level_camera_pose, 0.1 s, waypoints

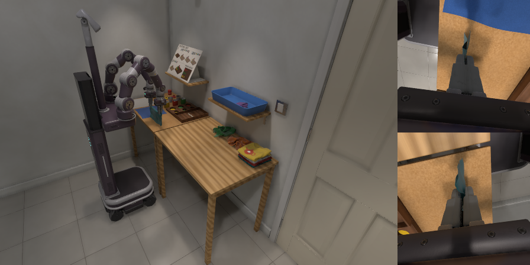R -315 805 1712, -9 100 -1, -84 -8 -54, 8. L -424 805 1873, -5 100 -8, 84 9 54, 2. Base. Camera 951, 1 50 86, 100 -2 0
R421701678491600499416492446008 L394701718495600492584509554002 B500500500

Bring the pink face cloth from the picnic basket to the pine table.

R424704680491600499416492446006 L396704720495600492584509554006
